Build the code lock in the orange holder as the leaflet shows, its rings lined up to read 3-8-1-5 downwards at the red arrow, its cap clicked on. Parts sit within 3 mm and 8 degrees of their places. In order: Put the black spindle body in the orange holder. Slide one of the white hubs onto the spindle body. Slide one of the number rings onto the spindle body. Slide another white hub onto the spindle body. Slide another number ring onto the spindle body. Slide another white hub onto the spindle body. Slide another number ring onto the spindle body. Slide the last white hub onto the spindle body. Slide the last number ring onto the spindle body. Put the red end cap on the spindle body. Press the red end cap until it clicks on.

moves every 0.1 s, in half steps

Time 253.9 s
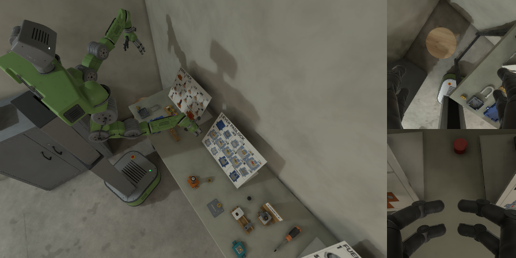C557 R506788434542587526552500415016t518484631i518516631m482516630r482484630e408722393 L380715577500600501595500469126t518574647i518426647m482426647r482574647e345673510

R553518528511502480500
R555516529509502481500
R557514528508502484500
R559510528508504488500
R559510528505506491500
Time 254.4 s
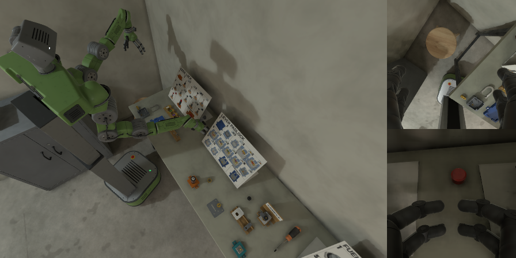C557 R522792442554578532551500414016t518484631i518516631m482516630r482484630e418726397 L381715576500600501595500469126t518574647i518426647m482426647r482574647e345673510

R556508527502510495500
R548506523501512497500
R535502516502510499500
R521498509500506500500
R508498503
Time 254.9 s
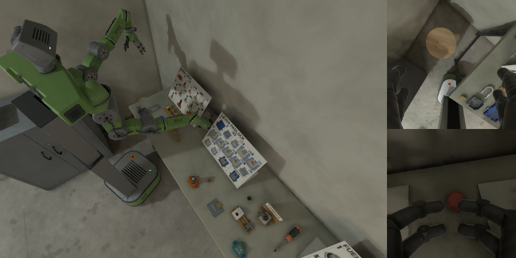C557 R534794448558577528543500410016t518484631i518516631m482516630r482484630e429724402 L381715577500600501595500469126t518574647i518426647m482426647r482574647e345673510

Re502508504
hold
hold
hold
hold
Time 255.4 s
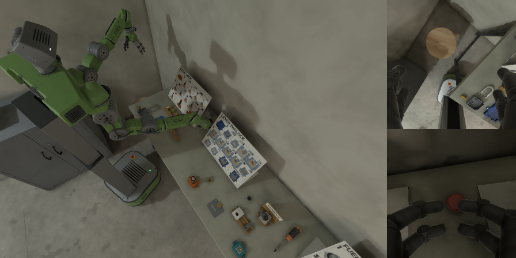C557 R534794448558577528543500410016t518484631i518516631m482516630r482484630e429725402 L381715576500600501595500469126t518574647i518426647m482426647r482574647e345673510

R503498501500502500500t500495500i500505500m500505500r500495500
R510498503500504500500t500490500i500511500m500511500r500489500
R522500506499506498500t500488501i500512500m500512500r500488500
R531502507499508498500i500508500
R534502510500510500500
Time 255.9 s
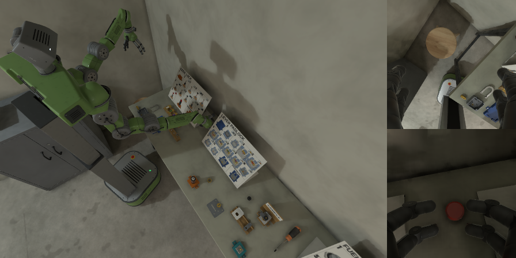C557 R539795449559576525539500408040t518472632i518527631m482527631r482473630e434724405 L381715576500600501595500469126t518574647i518426647m482426647r482574647e345673510

R533502508500510500500t500499500
R525500503t500501499
R513498501500504500500t500501499
R504498498
hold
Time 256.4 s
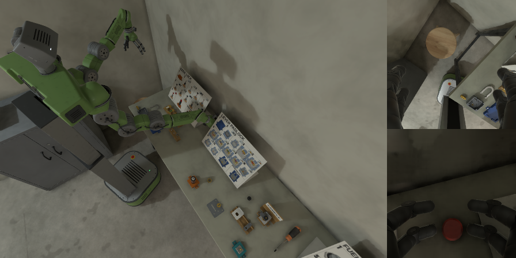C557 R545796451560577522534500406041t518472631i518528631m482528631r482471630e440721408 L381715576500600501595500469126t518574647i518426647m482426647r482574647e345673510

hold
hold
hold
hold
R500506500t500505500i500495500m500495500r500505500
R500512500
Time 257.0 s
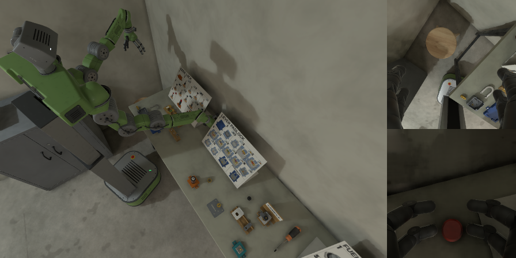C557 R546797451560577522534500406036t518474631i518526631m482526630r482474630e441721408 L381715576500600501595500469126t518574647i518426647m482426647r482574647e345673510

R497516499t500504500i500495500m500495500r500505500
R497514499t500502500i500495500m500495500r500505500
R497510499t500502500i500495500m500495500r500505500
Rt500502500i500495500m500501500r500500501
Rt500503500i500495500m500501500r500499500
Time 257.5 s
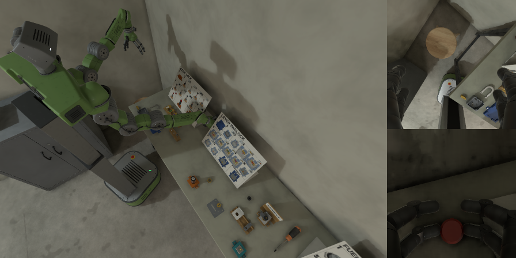C557 R546799451560577522534500406026t518478631i518519631m482523631r482478631e442722409 L381715576500600501595500469126t518574647i518426647m482426647r482574647e345673510

Rt500504500i500495500
Rt500504500i500495500
R497498499t500504500i500495500
Rt500503500i500495500
Rt500503500i500495500
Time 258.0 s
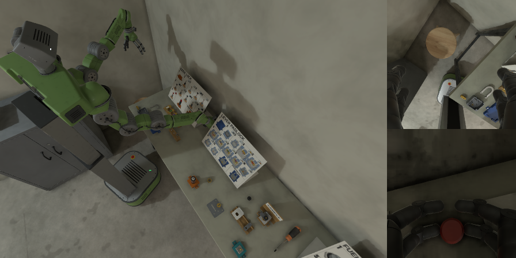C557 R546800451560577522534500406012t518484631i518511631m482524631r482477631e442722409 L381715576500600501595500469126t518574647i518426647m482426647r482574647e345673510

Rt500503500i500495500
Ri500495500
Rt500503500i500495500
hold
Rt500503500
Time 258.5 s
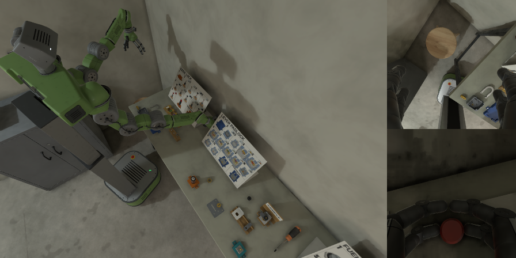C557 R546800451560577522534500406002t518488631i518505631m482524631r482477631e442722409 L381715576500600501595500469126t518574647i518426647m482426647r482574647e345673510

Rt500503500
Rt500503500
Rt500503500
Rt500503500
Rt500503499
Rt500503499
Rt500504499
hold
Rt500499498i500496498m500497499r500503499
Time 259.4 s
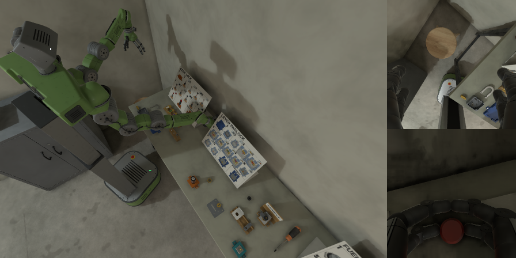C557 R546800451560577522534500406000t518494632i518506632m482524631r482477631e442722409 L381715576500600501595500469126t518574647i518426647m482426647r482574647e345673510

Rt500500498i500495497m500496499r500504499
Ri500495497
R497496499m500497499r500503499
Ri500496498
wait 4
R495492498
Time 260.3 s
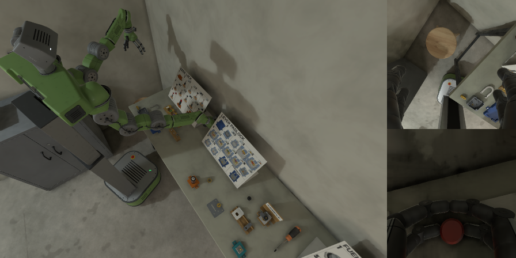C557 R546800451560577522534500406000t518492631i518504631m482522630r482478630e442722409 L381715576500600501595500469126t518574647i518426647m482426647r482574647e345673510

R491486499502498499500t500501499i500497498
R482480499502496499500
R476474495500492500500
R468474491500490500500
R461478488500488500500
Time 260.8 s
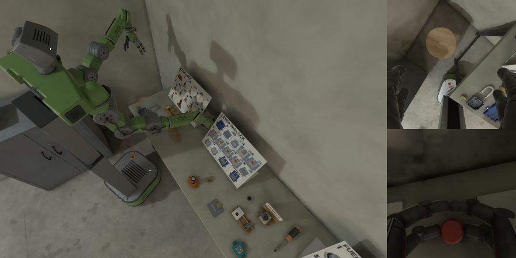C557 R540794450559576526540500408000t518491631i518504630m482522630r482478630e435723406 L381715576500600501595500469126t518574647i518426647m482426647r482574647e345673510

R458484487500488500500
R457486485500488500500
R458488483500490500500
R458488483500490500500i500498498
R458490483498492501500
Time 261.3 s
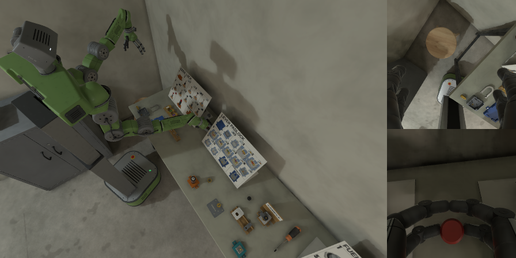C557 R529791446556576531549500413000t518491631i518504630m482522630r482478630e424725400 L381715576500600501595500469126t518574647i518426647m482426647r482574647e345673510

R459490480499494503500t500501499
R461488479500494504500
R461486479498496505500
R461486479496498506500
R463486478496500506500
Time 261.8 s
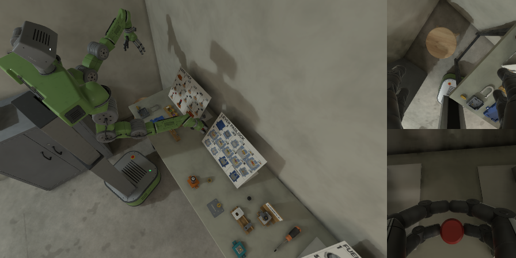C557 R519788441553579532552500414000t518491630i518504630m482522630r482478630e414725395 L381715576500600501595500469126t518574647i518426647m482426647r482574647e345673510

R464484476495500509500
R464480476494502511500
R462476470493504514500
R458470461492506516500
R456464447491512519500
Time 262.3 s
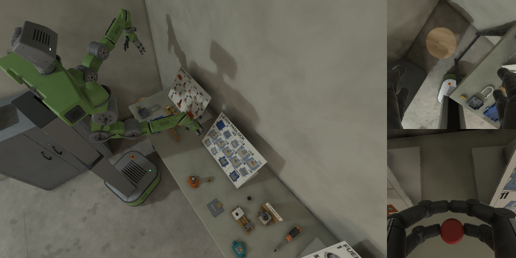C557 R508782432544586525549500413000t518491630i518504630m482522630r482478630e408721393 L381715576500600501595500469126t518574647i518426647m482426647r482574647e345673510

R459460432489518520500
R476464421492520516500
R494470412495520513500
R513476404497522508500
R523482398497524503500
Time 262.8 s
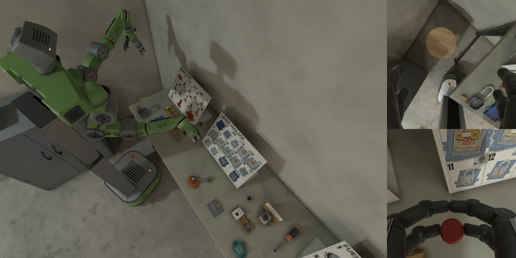C557 R505774409538592513532500405000t518491630i518504630m482522630r482478630e405717389 L380715576500600501595500469126t518574647i518426647m482426647r482574647e345673510

R528486394500522500500
R528488394501520497500
R523490393500520496500
R519492393500518494500
R512494391499518492500
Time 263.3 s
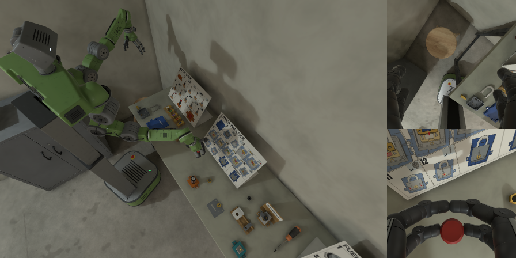C557 R512771381542590507515501401000t518491630i518504630m482522630r482478630e409717385 L381715576500600501595500469126t518574647i518426647m482426647r482574647e345673510

R505494390498518490500
R492492391499516487500
R482492393500516485500
R470494396499516481500
R461496399498514479500
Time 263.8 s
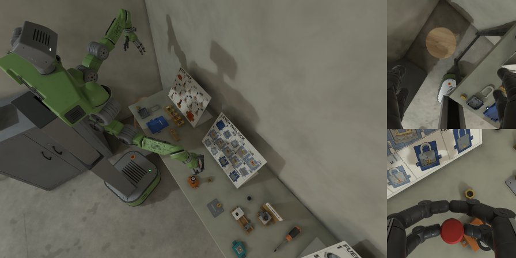C557 R509770352555584500500501400000t518491630i518504630m482522630r482478630e405719381 L381715576500600501595500469126t518574647i518426647m482426647r482574647e345673510

R459502415499512481500i500497499
R463510431498512484500
R475518456497508486500
R486524477498504490500
R494522490
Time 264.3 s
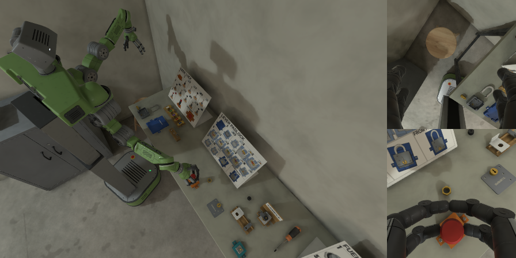C557 R503774339564576496493500400000t518491630i518504630m482522630r482478630e398723382 L381715576500600501595500469126t518574647i518426647m482426647r482574647e345673510

R497516497
R499506498
R497502499
hold
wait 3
R500500500
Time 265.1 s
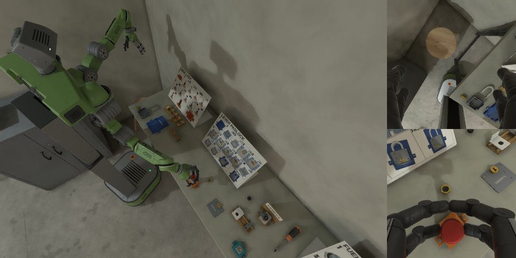C557 R503775339564576495493500400000t518491630i518504630m482522630r482478630e397724383 L381715576500600501595500469126t518574647i518426647m482426647r482574647e345673510

hold
hold
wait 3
R499502498
R498504496i500498499
R497504497
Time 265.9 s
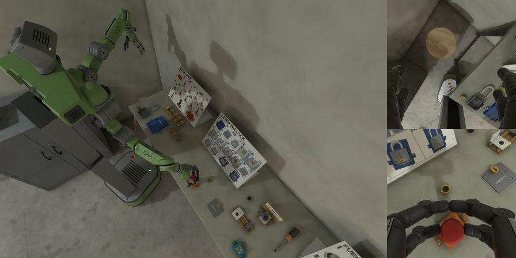C557 R503776338564576495493500400000t518491630i518504630m482522630r482478630e398724382 L381715576500600501595500469126t518574647i518426647m482426647r482574647e345673510

R497504499
R497508499
R499510498
R499510498
R497510499
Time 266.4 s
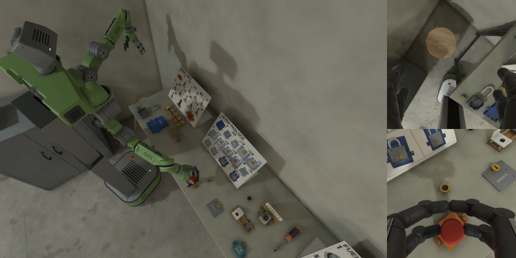C557 R503778338564576495493500400000t518491630i518504630m482522630r482478630e398725382 L381715576500600501595500469126t518574647i518426647m482426647r482574647e345673510

R497506499
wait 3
Rt500500499i500499499r500502499
Rt500493501i500509501m500501500r500499500
Rt500484501i500521501m500505500r500494500
Rt500480501i500525500m500507500r500493500
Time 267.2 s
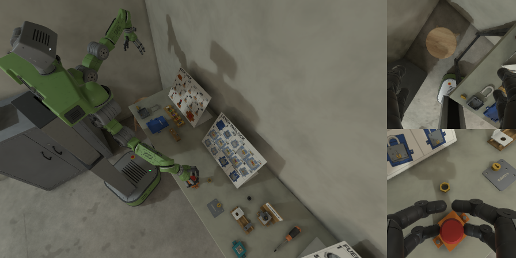C557 R503779338564576495493500400005t518487631i518508631m482523631r482477631e398725382 L381715576500600501595500469126t518574647i518426647m482426647r482574647e345673510

Rm500507500r500494500
Rt500493500m500504500
Rt500499500i500503500
hold
Rt500501499
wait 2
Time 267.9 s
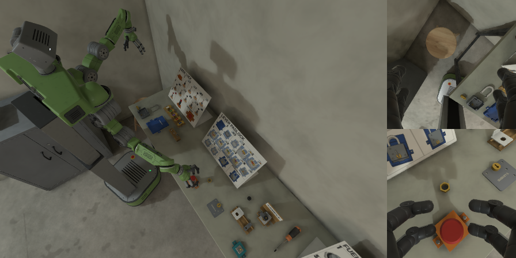C557 R503779338564576495493500400044t518470631i518530631m482530631r482470631e398725382 L381715576500600501595500469126t518574647i518426647m482426647r482574647e345673510

R497496499500500504500
R499494498502500510500
R502488499501500519500
R500484500502500527500
R499482498502500532500
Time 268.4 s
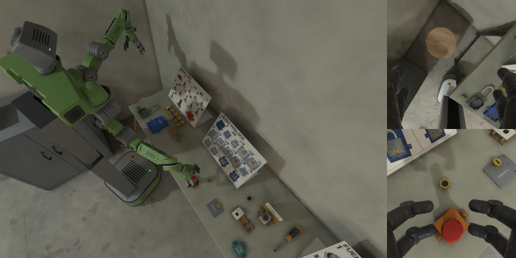C557 R503777338554584496493500400044t518470630i518530631m482530631r482470631e402722380 L381715576500600501595500469126t518574647i518426647m482426647r482574647e345673510

R499482498502500532500
R499484498501500523500
R499488498502500514500
hold
R497498499501500502500
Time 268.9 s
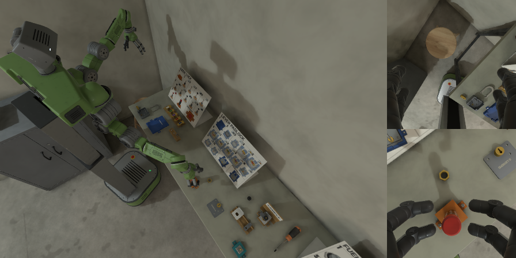C557 R503775338538592497493500400044t518470630i518530631m482530631r482470631e410717376 L381715576500600501595500469126t518574647i518426647m482426647r482574647e345673510

hold
hold
R497494499t500503500i500497500m500497500r500503500
R497492499t500509500i500492500m500492500r500508500
Rt500512500i500488500m500488500r500512500e502504499
R498496501t500510500i500488500m500488500r500512500
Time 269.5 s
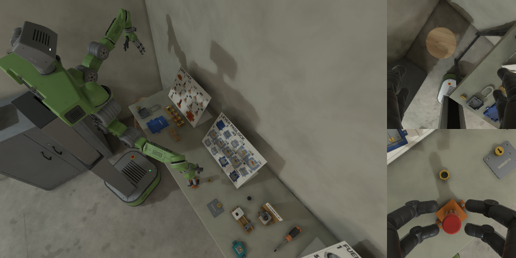C557 R502774338538593497493500400029t518478630i518523631m482523631r482477631e410717376 L381715576500600501595500469126t518574647i518426647m482426647r482574647e345673510

Rt500506500i500488500m500488500r500512500
Rt500505500i500495500m500495500r500505500
R499500498t500505500i500495500m500495500r500505500
R499502498t500497500i500497499m500496499r500503499
R497504499t500499498i500492497m500492497r500508497
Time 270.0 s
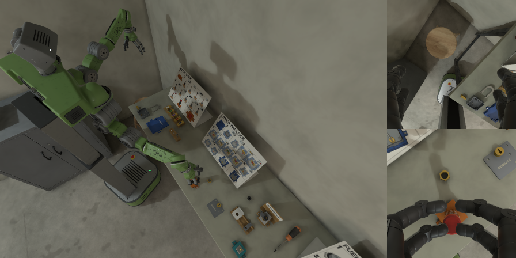C557 R503774338538593497493500400010t518486631i518512631m482512631r482488631e411717376 L381715576500600501595500469126t518574647i518426647m482426647r482574647e345673510

R497506499t500503500i500499500m500499500r500501500
R497506499t500503499i500498499m500498499r500502499
R497506499t500501501i500503501m500503501r500497501
R497508499t500501501i500502501m500502501r500498501
R497510499t500502501
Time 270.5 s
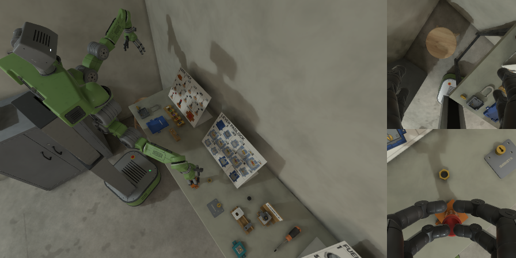C557 R502776338538593497493500400007t518487630i518510630m482510630r482490630e411718376 L381715576500600501595500469126t518574647i518426647m482426647r482574647e345673510

R497510499
R497512499
R497518499
R498522501
R497526499m500501502r500500502
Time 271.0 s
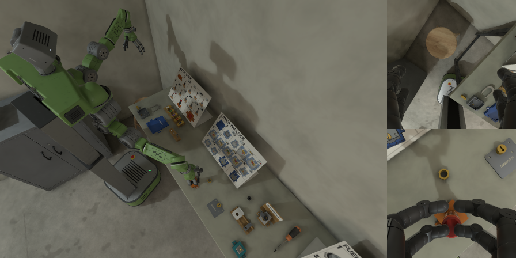C557 R503777338538592497493499400006t518489631i518511630m482510629r482489629e411719376 L380715577500600501595500469126t518574647i518426647m482426647r482574647e345673510

R497530499
Rm500501503r500500503
Rr500500504
Rm500501504
Rr500499505
R497522499m500502504
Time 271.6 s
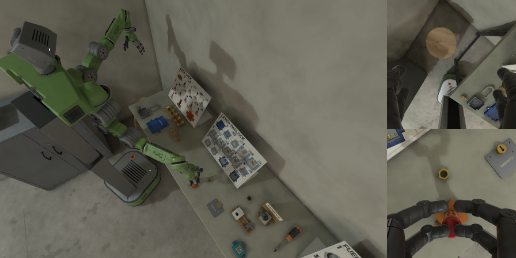C557 R503777338538592497493499400006t518489631i518511630m482510629r482489629e411719376 L380715577500600501595500469126t518574647i518426647m482426647r482574647e345673510

R497514499m500502504
R497506499m500502504
R497498499r500498504
R499494498
R499492498
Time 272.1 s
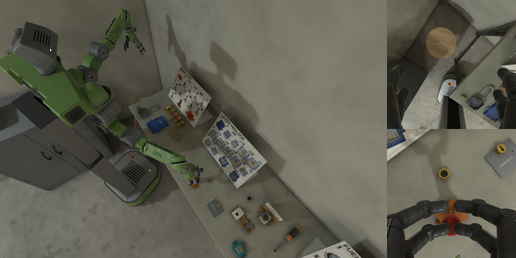C557 R502776338537593497493500400006t518489631i518511630m482511633r482489633e411718376 L381715576500600501595500469126t518574647i518426647m482426647r482574647e345673510

Rm500502501
Rm500500498r500500498
Rm500499497r500501497
hold
Rt500498500i500502500m500502499r500498499
R497498499t500492500i500508500m500508500r500492499
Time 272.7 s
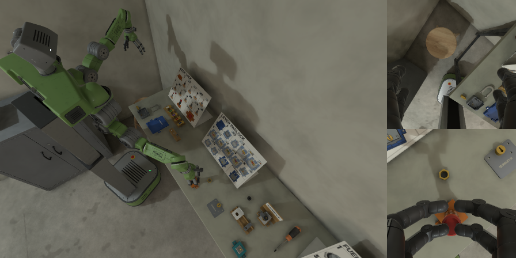C557 R503776338538593497493500400008t518488631i518512630m482512631r482488631e411718376 L381715576500600501595500469126t518574647i518426647m482426647r482574647e345673510

Rt500487500i500513500m500513500r500487500
Rt500484501i500517500m500516500r500483500
Rt500487500i500514500m500513500r500487500
hold
Rt500497499
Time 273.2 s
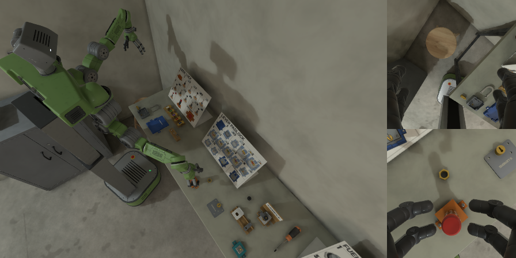C557 R502776338538593497493500400046t518469631i518531630m482530631r482470631e410718376 L381715576500600501595500469126t518574647i518426647m482426647r482574647e345673510

Ri500501500
hold
hold
R497510499t500504500i500495500m500495500r500505500
R497520499
R498522501t500506500i500495500m500495500r500505500
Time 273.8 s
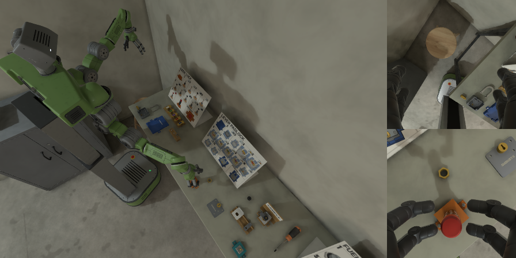C557 R502778338538593497493500400040t518472630i518528630m482528631r482473631e411719376 L381715576500600501595500469126t518574647i518426647m482426647r482574647e345673510

R500516500i500495500m500495500r500505500
R497512499t500503500i500495500m500495500r500505500
Rt500502500i500495500m500495500r500505500
Rt500503500i500495500m500495500r500502500
Rt500503500i500495500m500500499r500499500
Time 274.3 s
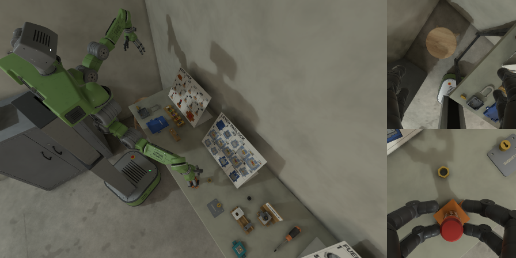C557 R502781338538593497493500400027t518477630i518520630m482522631r482477631e411720376 L381715576500600501595500469126t518574647i518426647m482426647r482574647e345673510

Rt500504500i500495500m500501499r500500499
Rt500504500i500495500
Rt500504500i500495500r500501500
Rt500503500i500495500
Rt500503500i500495500
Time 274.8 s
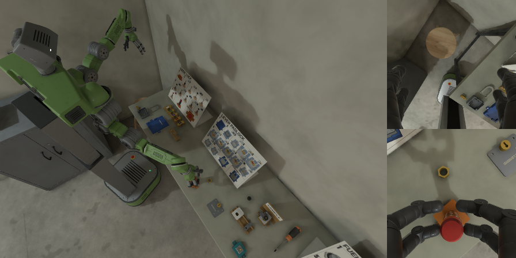C557 R502781338538593497493500400014t518483631i518513630m482523630r482477631e410720376 L381715576500600501595500469126t518574647i518426647m482426647r482574647e345673510

Rt500503500i500495500
Ri500495500
Rt500502500i500495500
Rt500503500i500495500
hold
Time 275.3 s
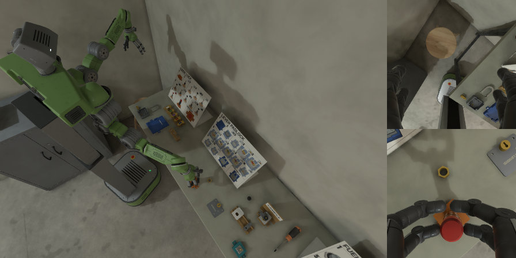C557 R502781338538593497493500400004t518486631i518506631m482523630r482477631e410720376 L381715576500600501595500469126t518574647i518426647m482426647r482574647e345673510

Rt500503500
Rt500503500
hold
Rt500503500
Rt500503500
Rt500503500
Rt500503500
Rt500503499
Rt500504499
Rt500500498i500496498m500497499r500503499
Rt500500498i500495497r500504498
R499496498m500496499
